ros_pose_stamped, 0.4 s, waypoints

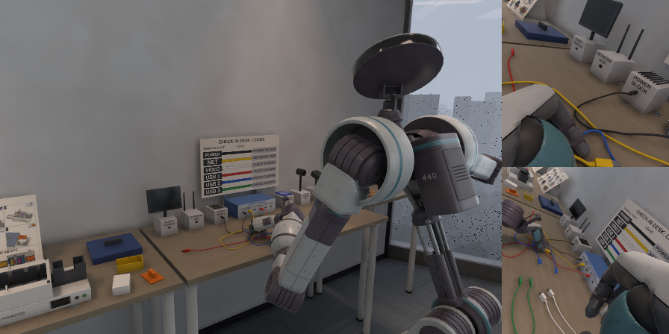R 587 -493 1091, 15 10 -98, 61 78 17, 9, tips 24 37 133, 26 79 135, 9 54 93. L 758 32 818, 69 -28 -66, -36 -93 2, 9, tips 22 -37 153, 23 -79 155, 9 -54 93. Base. Camera -472 917 1425, 81 -55 -18, -56 -83 0
right_pose: {position: {x: 0.5873, y: -0.4933, z: 1.0912}, orientation: {x: 0.326, y: 0.941, z: 0.073, w: 0.053}}
right_gripper: {position: 0.0093}
right_thumb: {thumb_x: 0.0244, thumb_y: 0.0370, thumb_z: 0.1331}
right_index: {index_x: 0.0260, index_y: 0.0793, index_z: 0.1354}
right_middle: {middle_x: 0.0089, middle_y: 0.0541, middle_z: 0.0927}
left_pose: {position: {x: 0.7584, y: 0.0322, z: 0.8181}, orientation: {x: 0.898, y: -0.160, z: 0.401, w: 0.085}}
left_gripper: {position: 0.0086}
left_thumb: {thumb_x: 0.0221, thumb_y: -0.0375, thumb_z: 0.1532}
left_index: {index_x: 0.0233, index_y: -0.0788, index_z: 0.1548}
left_middle: {middle_x: 0.0088, middle_y: -0.0542, middle_z: 0.0928}
base: {forward: 0.0000, left: 0.0000, turn_left: 0.000}

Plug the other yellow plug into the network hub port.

right_pose: {position: {x: 0.5878, y: -0.4926, z: 1.0911}, orientation: {x: 0.329, y: 0.940, z: 0.076, w: 0.053}}
right_gripper: {position: 0.0094}
right_thumb: {thumb_x: 0.0244, thumb_y: 0.0366, thumb_z: 0.1331}
right_index: {index_x: 0.0266, index_y: 0.0795, index_z: 0.1354}
right_middle: {middle_x: 0.0089, middle_y: 0.0541, middle_z: 0.0928}
left_pose: {position: {x: 0.7600, y: 0.0310, z: 0.8181}, orientation: {x: 0.898, y: -0.160, z: 0.401, w: 0.084}}
left_gripper: {position: 0.0093}
left_thumb: {thumb_x: 0.0199, thumb_y: -0.0364, thumb_z: 0.1532}
left_index: {index_x: 0.0230, index_y: -0.0798, index_z: 0.1548}
left_middle: {middle_x: 0.0087, middle_y: -0.0549, middle_z: 0.0942}
base: {forward: 0.0001, left: -0.0002, turn_left: 0.000}
